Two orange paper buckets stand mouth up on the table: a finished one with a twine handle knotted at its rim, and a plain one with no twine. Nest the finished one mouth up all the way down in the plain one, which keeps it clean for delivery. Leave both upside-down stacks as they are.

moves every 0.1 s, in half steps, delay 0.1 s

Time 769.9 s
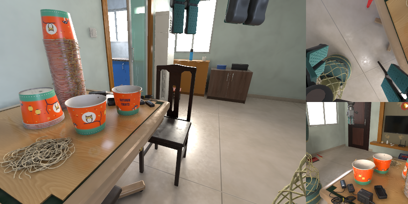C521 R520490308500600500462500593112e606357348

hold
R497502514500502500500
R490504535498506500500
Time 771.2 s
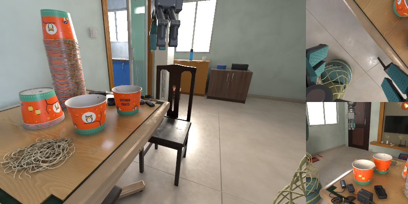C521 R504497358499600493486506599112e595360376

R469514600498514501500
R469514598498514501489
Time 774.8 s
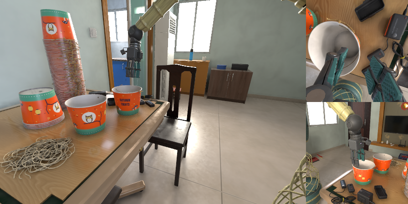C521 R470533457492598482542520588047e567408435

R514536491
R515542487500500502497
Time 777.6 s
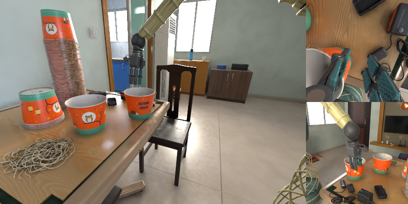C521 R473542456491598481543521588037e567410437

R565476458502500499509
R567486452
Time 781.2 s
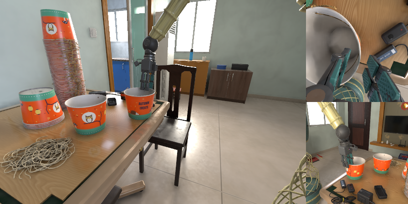C521 R491548443491598482542520589037e572400434

R500496498
hold
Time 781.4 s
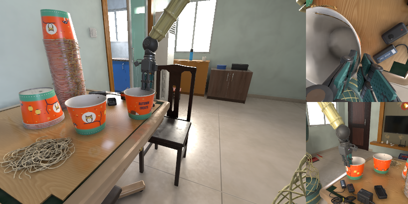C521 R491548442491598482542520589007e572400434

hold
hold
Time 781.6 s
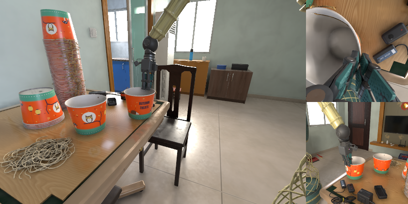C521 R491548442491598482542520589007e572400434

R500496498
R495480495
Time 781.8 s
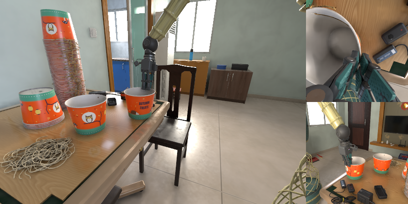C521 R490548443491598482542520589007e572400434

R490460490
R483438484
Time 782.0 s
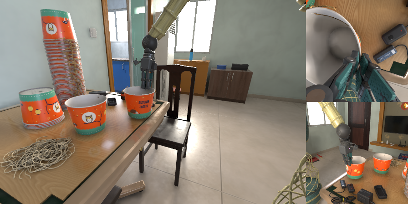C521 R490545442491598482542520589007e572399433

R476420480
R470406477
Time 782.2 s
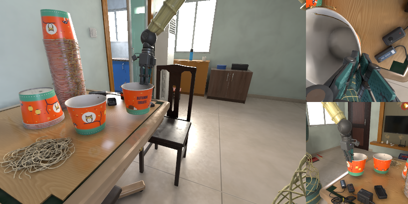C521 R487538440491598482542520589007e573396431

R469402476
R461400473500502500500
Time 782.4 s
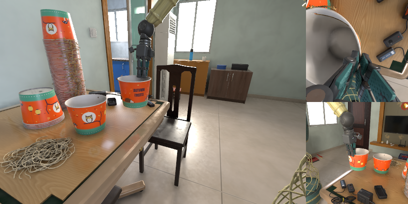C521 R485530438491598482542520589007e575391427

R456404467500504500500
R446414459500504500500
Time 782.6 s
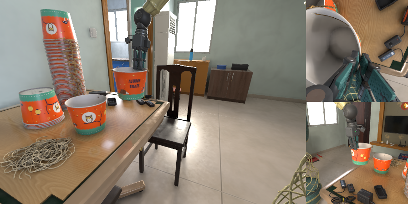C521 R479516435491598482543520588007e577387423

R435426454500504500500
R424450446500506500500
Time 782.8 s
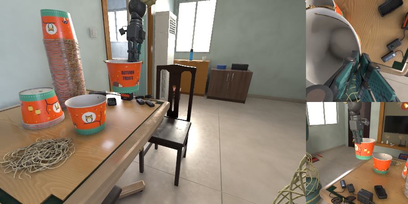C521 R473507430491598483544520588007e577384418

R417474440
R412498437500504500500
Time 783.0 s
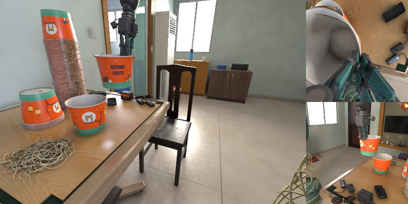C521 R464502424491598483546519587007e573385412

R412514439500506502500
R421522443500504502500
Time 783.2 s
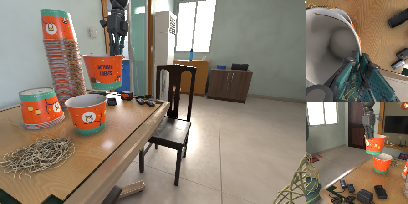C521 R454503417491598483548519586007e567390406

R432524449500504502500
R449524462
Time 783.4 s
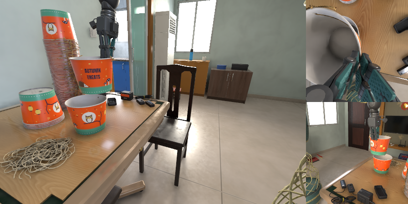C521 R446505410491598483549519585007e561397401

R465522475500502502500
R482512488
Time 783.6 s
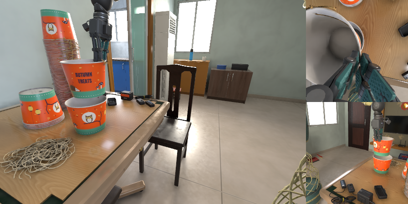C521 R441508407491598483550519585007e556403398

hold
hold
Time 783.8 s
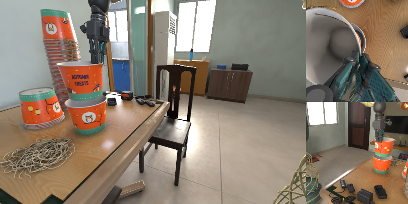C521 R439509406490598483550519584007e554406397

hold
R502512499
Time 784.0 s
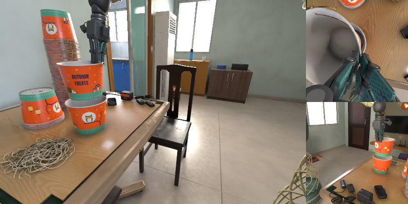C521 R439509406490598483550520584007e554405397

R502530499
R502548499498500501500
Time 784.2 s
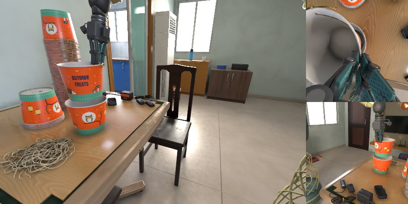C521 R439510406490598483550520584007e554406397

R500560498
R502572500
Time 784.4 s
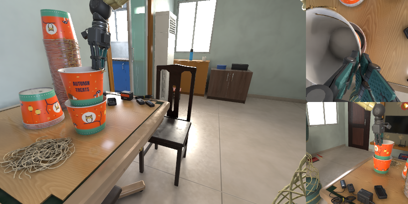C521 R439517406489598482550521584007e553408398

R500578498
R500576498
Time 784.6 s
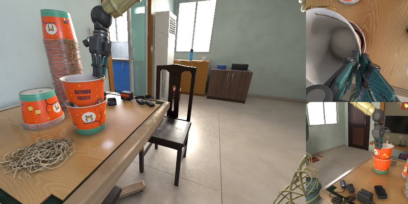C521 R439526406489598482550521584007e551412399

R500566498
R502554499
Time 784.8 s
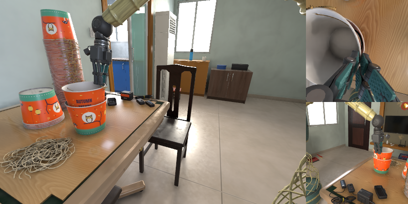C521 R439534405490598482550521584007e549416399

R502544500
R502534500
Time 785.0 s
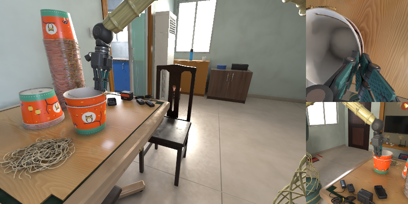C521 R439539405489598482550521584007e547420399

R502524499
R502510499
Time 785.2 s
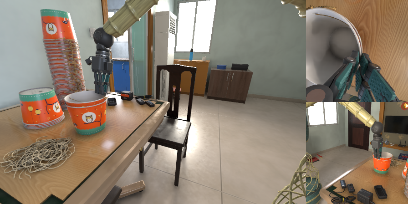C521 R439544406489598482550521584007e546423399

hold
hold
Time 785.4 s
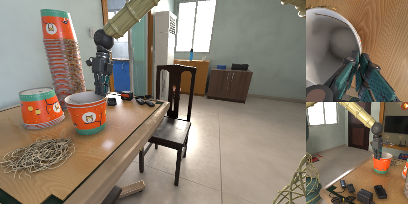C521 R439545406489598482550521584007e546423399

hold
hold
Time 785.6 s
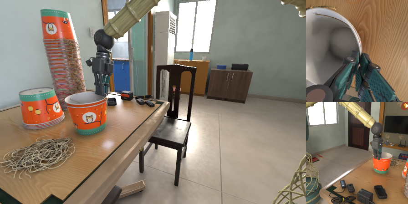C521 R439545406489598482550521584007e546424400

R500498498500500500519
hold
hold
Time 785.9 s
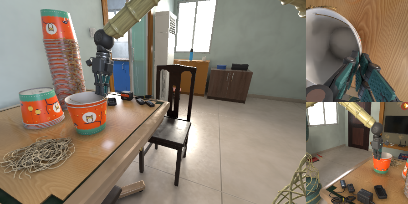C521 R439545406489598482550521584007e546424399

hold
R502496500
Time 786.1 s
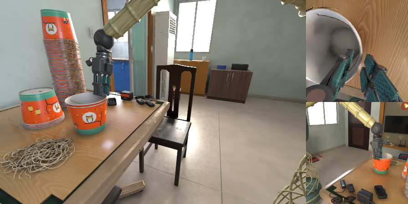C521 R439545406489598482550521584026e546424399

R503482503
R505466505500500500512
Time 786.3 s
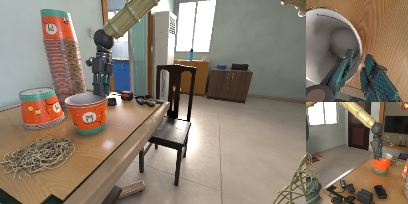C521 R439545406489598482550521584026e546423399

R506444508
R508426510500500500521
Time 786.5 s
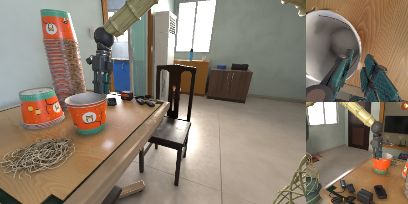C521 R440541406489598482550521584032e547421400

R511412515
R513408515500500500511
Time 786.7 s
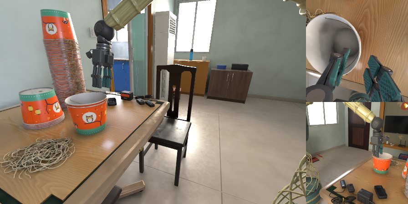C521 R440533408489598482550521584049e549416401

R511420515
R508442510
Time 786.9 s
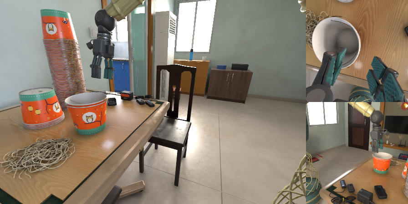C521 R442523409489598482550521584059e553410402

R503470503
hold
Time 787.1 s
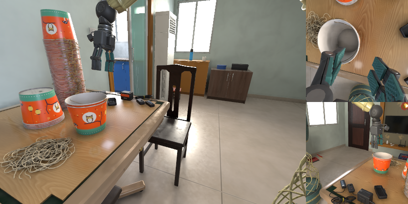C521 R443516411489598482550522584060e555406402

hold
R500500500
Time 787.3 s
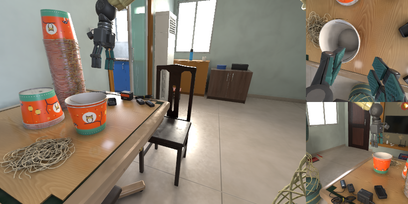C521 R443515411489598482550521584060e555405402

hold
hold
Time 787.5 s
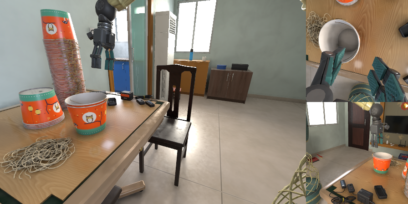C521 R443515411489598482550521584060e555406402

hold
hold
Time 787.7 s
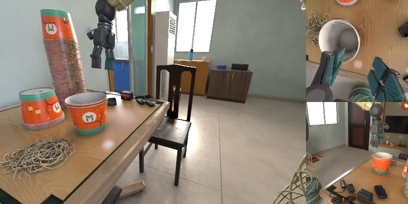C521 R443515411489598482550521584060e555406402

hold
hold
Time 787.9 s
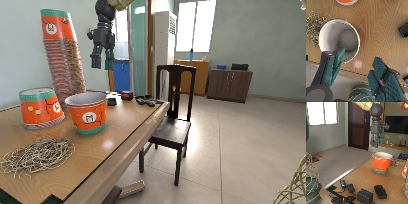C521 R442516411489598482550521584060e555406402

hold
hold
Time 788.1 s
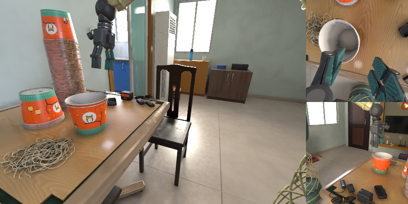C521 R442515411489598482550521584060e555406402

done
